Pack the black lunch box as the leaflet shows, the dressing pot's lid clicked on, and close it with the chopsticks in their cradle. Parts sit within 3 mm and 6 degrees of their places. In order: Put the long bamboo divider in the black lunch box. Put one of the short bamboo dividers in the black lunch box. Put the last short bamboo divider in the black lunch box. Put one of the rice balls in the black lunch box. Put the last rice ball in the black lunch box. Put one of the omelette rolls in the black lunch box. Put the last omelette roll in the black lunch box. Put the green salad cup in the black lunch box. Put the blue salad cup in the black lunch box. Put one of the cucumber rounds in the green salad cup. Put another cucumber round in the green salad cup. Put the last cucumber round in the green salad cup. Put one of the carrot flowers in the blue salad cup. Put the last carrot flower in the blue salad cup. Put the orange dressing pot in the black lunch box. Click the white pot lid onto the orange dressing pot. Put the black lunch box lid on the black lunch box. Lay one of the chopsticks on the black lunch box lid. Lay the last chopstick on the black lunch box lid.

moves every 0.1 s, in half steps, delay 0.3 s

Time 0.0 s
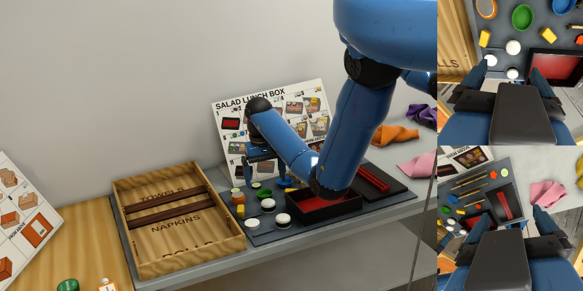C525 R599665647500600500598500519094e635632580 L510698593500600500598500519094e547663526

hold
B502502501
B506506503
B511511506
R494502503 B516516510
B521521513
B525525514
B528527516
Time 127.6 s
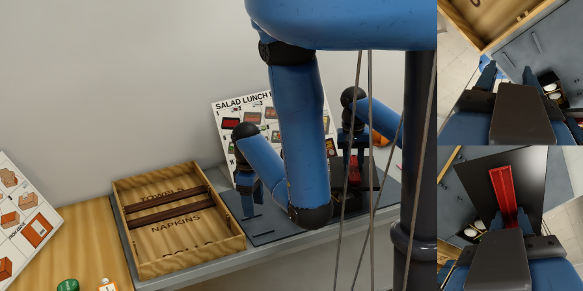C525 R577705610498600499597502476031e625663548 L499706570500600500544500590060e531662498

R430500451500584506500
R442500459501570504500
R458502471501552504500
R477512486500528503500
R493518496
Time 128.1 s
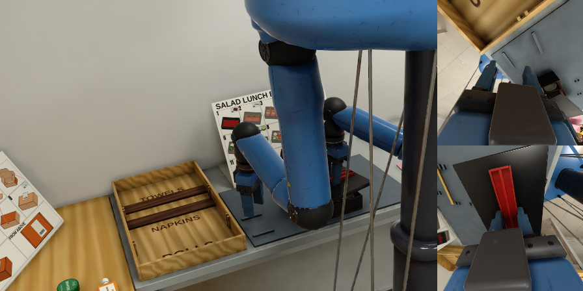C525 R557706596494600503549506413031e624663547 L499705570500600500544500590060e531662498

R496512501
R494504503
R493500504
R493500504499500499500
R493508504494500491500
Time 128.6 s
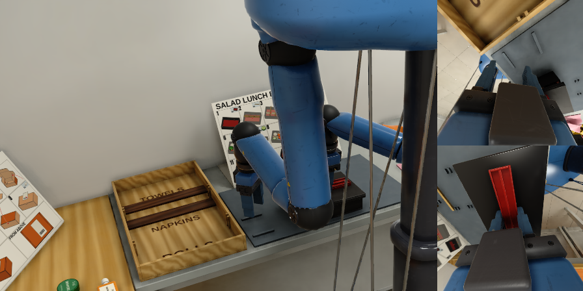C525 R553709594493600504532506406031e622663547 L499705570500600500544500590060e531662498

R494514503492500489500
R500512500494500491500
R503508497499500499510
R504504496500500500509
hold
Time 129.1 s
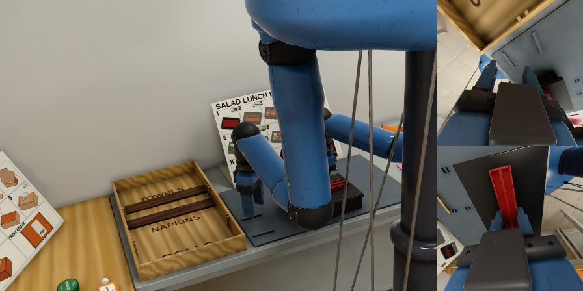C525 R551711595500600500532500405031e618662550 L499705570500600500544500590060e531662498

hold
hold
hold
hold
hold
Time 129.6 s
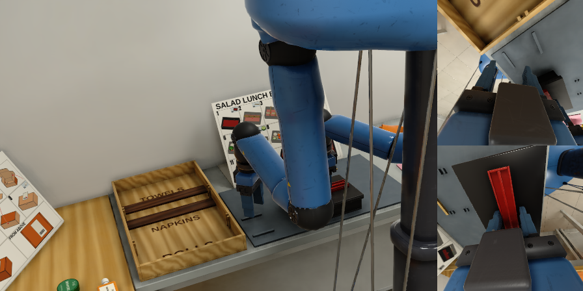C525 R552712594500600500532500405040e618662550 L500705570500600500544500590060e531662498

R500496500
R500482500
R501468507500500500476
R498480538
R498502572
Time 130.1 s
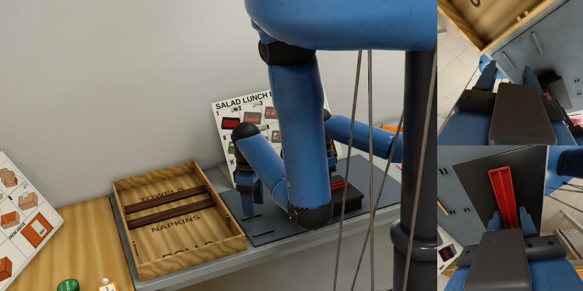C525 R552711594500600500532500405040e618662550 L499706570500600500544500590060e531662498

R498512595
R498512603
R498512606
R498512606
R498512603
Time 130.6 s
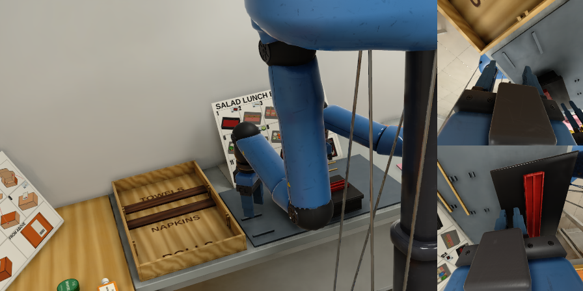C525 R552709611500600499532499405016e612661557 L499705570500600500544500590060e531662498

R498512595
R498508575
R497504551501502501500
R498502524
R500500506503500500500
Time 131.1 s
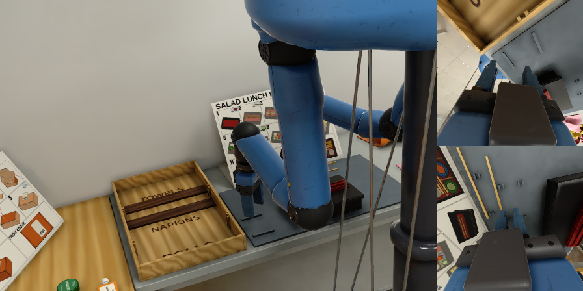C525 R551713639500600499532499405016e602653575 L499705570500600500544500590060e531662498

hold
hold
R501520499
R503542500
R503546500
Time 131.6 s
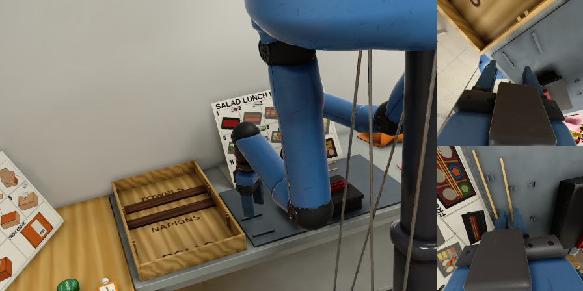C525 R551713643500600500532500405016e600651580 L499705570500600500544500590060e531662498

R501540501
R503528500
R501514499
hold
hold
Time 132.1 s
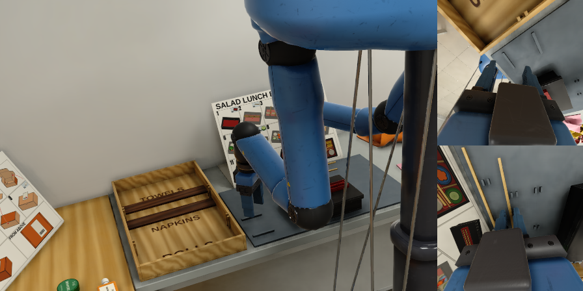C525 R551724644500600500532500405016e599650581 L499706570500600500544500590060e531662498

R500500500500502500484
hold
hold
hold
hold
hold
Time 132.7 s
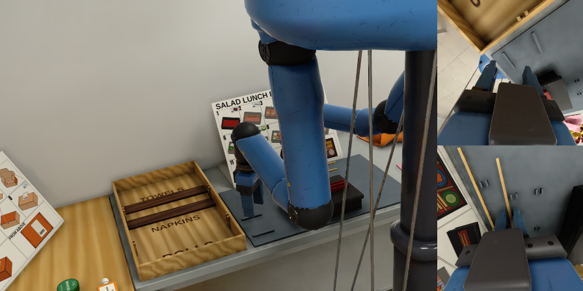C525 R552725643500600500531500405016e599650581 L499706570500600500544500590060e531662498

hold
hold
R500478497
R499456490
R496452459
R493456425500498500500
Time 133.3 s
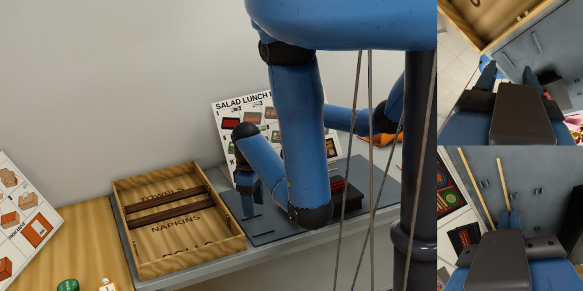C525 R552724643500600500531500405005e599650581 L499706570500600500544500590060e531662498

R492464404
R491470397
R491472394
R489474395
R489474398497498500500
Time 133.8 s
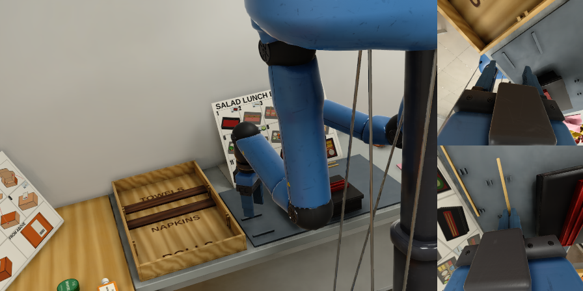C525 R550712626500600501532501405005e604656570 L499706570500600500544500590060e531662498

R491476405
R493482425
R496488448
R496492473
R499498493
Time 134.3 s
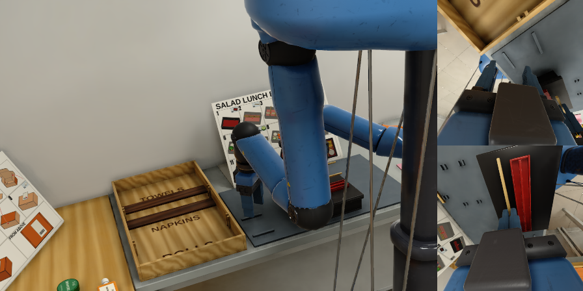C525 R547705599500600501533501405005e612661555 L499706570500600500544500590060e531662498

hold
hold
R501514501
R501528501
R501524501
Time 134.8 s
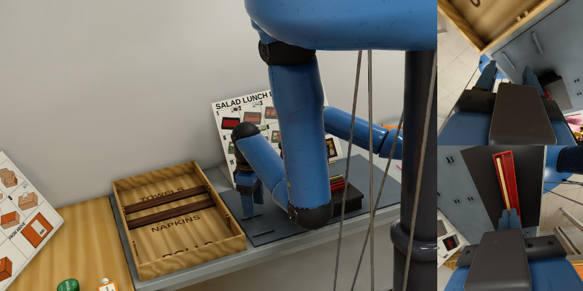C525 R547704594500600500533500405005e613661553 L499706570500600500544500590060e531662498

R500512500500500500510
R500504500500500500508
R500502500
hold
hold
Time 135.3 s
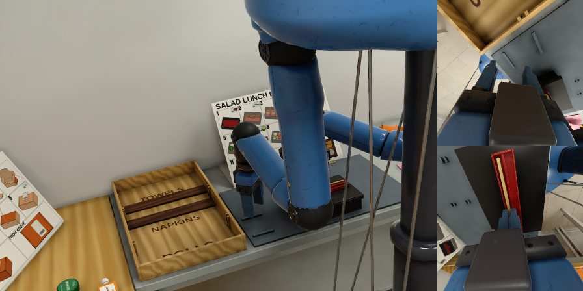C525 R547709595500600500532500405005e614661553 L499705570500600500544500590060e531662498

hold
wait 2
R500492500
R500486506500500500503
R503492537
R507504572
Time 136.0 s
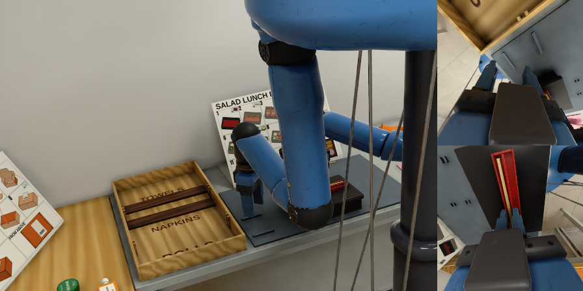C525 R547709595500600500533500405013e614661553 L499705570500600500544500590060e531662498

R509510595
R508510605
R508510608
R509510606
R511510605
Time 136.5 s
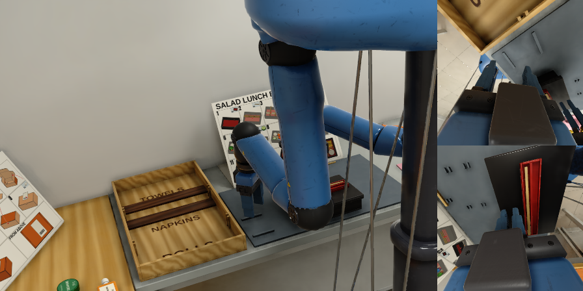C525 R548708608500600499533500405013e610660559 L499705570500600500544500590060e531662498

R511510605503502500500
R509510603
R506510598
R505508576
R504504550
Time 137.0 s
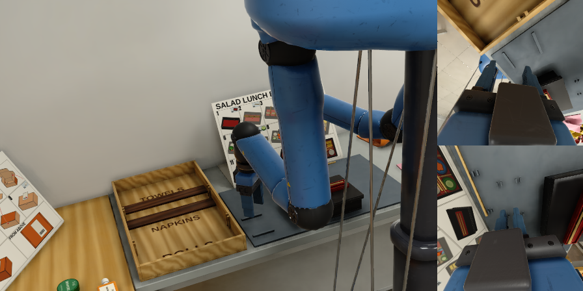C525 R551712638500600499532499405016e601653576 L499705570500600500544500590060e531662498

R501500524
R500498506
hold
hold
R500522500
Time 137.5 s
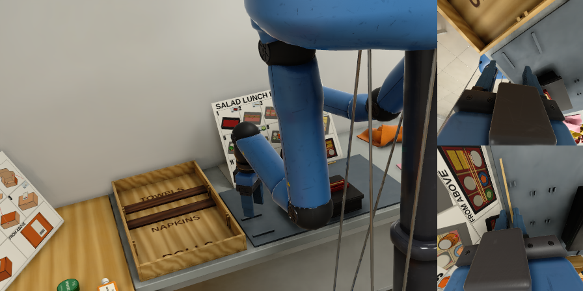C525 R552714656500600500532500405016e597644590 L499706570500600500544500590060e531662498

R503542500
R503546500
R503540500
R501526499
R500514500
